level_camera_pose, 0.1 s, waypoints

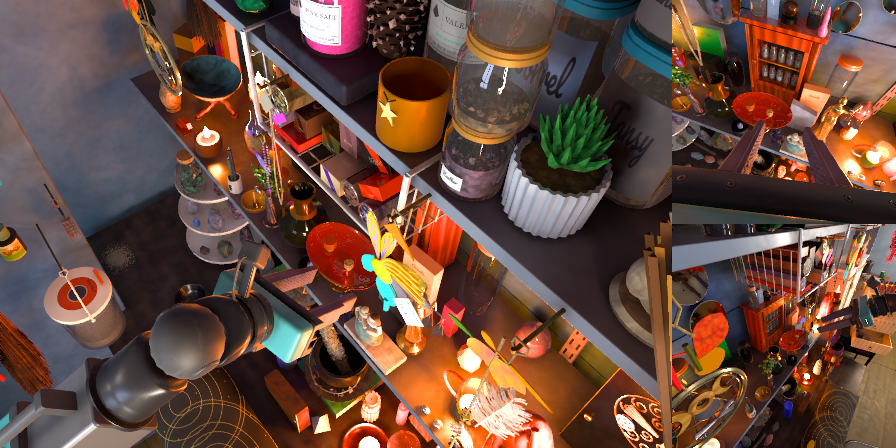R -14 686 424, 50 62 61, 77 0 -64, 60. Camera 1274, 0 79 62, 100 0 0
R496672356550562561577500436060

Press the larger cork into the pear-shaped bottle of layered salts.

R496672357552561560576499435060
